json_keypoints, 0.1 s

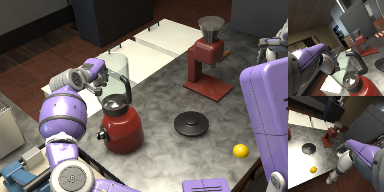R 483 -49 409, 0 0 -100, 100 0 0, 96, tips 15 -12 123, 21 106 124, 4 106 125, -13 107 122. L 580 449 353, 46 -15 -88, -83 27 -48, 0, tips 16 -36 124, 18 -51 124, 4 -50 124, -12 -55 121. Camera -298 280 977, 78 4 -62, -2 -100 -9
{"right": {"points": [482.6, -49.4, 528.9, 424.7, -49.5, 408.8, 540.7, -49.4, 408.9], "thumb": [14.9, -12.0, 123.1], "index": [21.1, 105.6, 124.2], "middle": [3.9, 106.3, 125.3], "ring": [-12.6, 106.7, 121.6]}, "left": {"points": [525.5, 467.1, 458.7, 572.1, 451.8, 348.7, 588.8, 446.4, 358.3], "thumb": [15.5, -36.3, 123.6], "index": [18.2, -51.3, 123.7], "middle": [4.0, -49.9, 123.9], "ring": [-11.8, -54.5, 121.0]}}

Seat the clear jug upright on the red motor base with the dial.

{"right": {"points": [481.8, -49.9, 529.0, 423.9, -49.9, 408.9, 539.9, -49.9, 409.1]}, "left": {"points": [523.5, 467.1, 460.0, 571.4, 451.3, 350.7, 587.9, 446.0, 360.5], "thumb": [17.6, -67.4, 108.6], "index": [19.8, -35.2, 115.8], "middle": [4.6, -42.5, 120.3], "ring": [-12.2, -52.3, 119.8]}}
